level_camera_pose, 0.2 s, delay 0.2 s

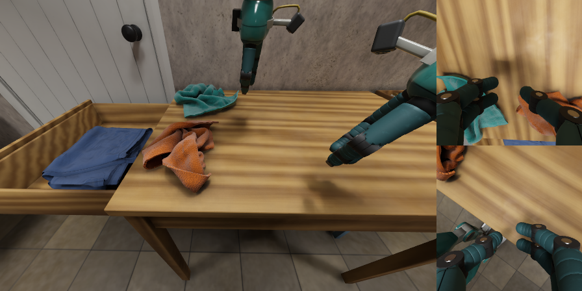R 178 141 151, -29 94 16, 80 15 58, 17, tips 0 -17 146, 12 17 147, -12 16 146. L 69 112 373, 1 98 18, -24 18 -95, 27, tips 0 22 145, 12 -22 146, -12 -22 146. Base. Head 9 40. Camera 1050, 0 64 77, 100 0 0
R545535288471594516580515558017t500500500i500500500m500500500 L517528343501598518476518405027t500500500i500500500m500500500 B500500500 E500500

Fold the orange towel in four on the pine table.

R529538290470594513590524536018 L510533345501599513457512411027m500499500
